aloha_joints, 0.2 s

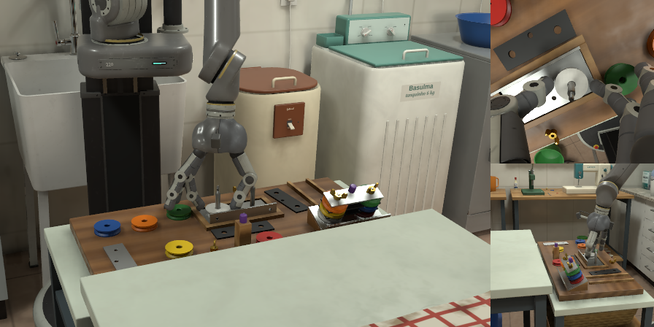R joints -44 47 -29 108 27 26 96, 606 161 858, 21 -7 -98, -33 -95 -1, 52, tips 0 -39 176, 30 95 176, 0 36 178, -30 95 176. Torso joints 809. Camera 1827 -81 1439, -90 22 -37, 23 97 3
[-0.760, 0.824, -0.506, 1.880, 0.478, 0.454, 1.681, 0.34, 0.000, -0.039, 0.176, 0.030, 0.095, 0.176, 0.000, 0.036, 0.178, -0.030, 0.095, 0.176, 0.809]

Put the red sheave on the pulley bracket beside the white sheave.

[-0.768, 0.812, -0.516, 1.884, 0.469, 0.465, 1.682, 0.35, 0.000, -0.040, 0.176, 0.030, 0.115, 0.165, 0.000, 0.037, 0.178, -0.030, 0.114, 0.166, 0.809]
